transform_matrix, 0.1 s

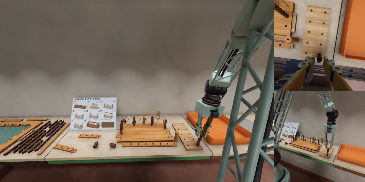R 372 -423 984, 0 0 -100, -33 -94 0, 32. Base. Head -21 20. Camera 67 177 1482, 88 -34 -34, -36 -93 0
matrix: 0.943 -0.334 -0.003 0.372 -0.334 -0.943 -0.002 -0.423 -0.002 0.002 -1.000 0.984; gripper: 0.032
base: 0.000 0.000 0.000
head: -0.366 0.349

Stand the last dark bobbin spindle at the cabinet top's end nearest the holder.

matrix: 0.943 -0.334 -0.002 0.372 -0.334 -0.943 -0.001 -0.423 -0.001 0.002 -1.000 0.983; gripper: 0.000
